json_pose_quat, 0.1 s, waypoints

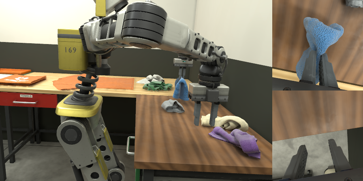R 413 -303 938, 0 0 -100, 100 3 0, 40. L 488 399 963, 0 0 -100, -100 0 0, 7. Base. Camera 173 -966 1184, 2 97 -22, 100 -1 5
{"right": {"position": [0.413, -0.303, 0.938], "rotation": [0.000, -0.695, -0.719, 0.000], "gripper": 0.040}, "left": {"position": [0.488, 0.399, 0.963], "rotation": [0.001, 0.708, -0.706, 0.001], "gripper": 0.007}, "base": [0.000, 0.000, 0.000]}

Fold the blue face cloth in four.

{"left": {"position": [0.483, 0.399, 0.945], "rotation": [-0.070, 0.706, -0.702, 0.067], "gripper": 0.004}}
